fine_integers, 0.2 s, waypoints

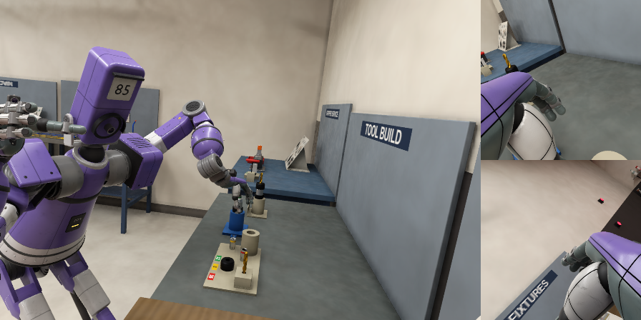R 458 -336 495, 92 39 10, 35 -89 28, 96, tips 15 -12 123, 21 106 124, 4 106 125, -13 107 122. L 457 387 176, 33 18 -93, -2 -98 -20, 64, tips 15 -7 124, 23 -86 125, 6 -86 125, -10 -40 66. Base. Camera 915 -634 550, -43 89 -18, 89 45 10
45768,-33622,49507,-19351,-6872,-22581,9600,1494,-1195,12309,2112,10564,12424,394,10618,12530,-1255,10668,12163,45658,38746,17621,-29090,832,-4853,6393,1509,-719,12390,2332,-8616,12514,591,-8609,12523,-998,-4006,6576,0,0,0

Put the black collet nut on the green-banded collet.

45767,-33630,49500,-19330,-6889,-22582,9600,1493,-1193,12310,2112,10562,12425,393,10616,12531,-1256,10666,12164,47262,33510,15995,-29235,3074,-4858,6397,1514,-727,12392,2331,-8633,12514,589,-8626,12526,-997,-3993,6571,-4,0,0
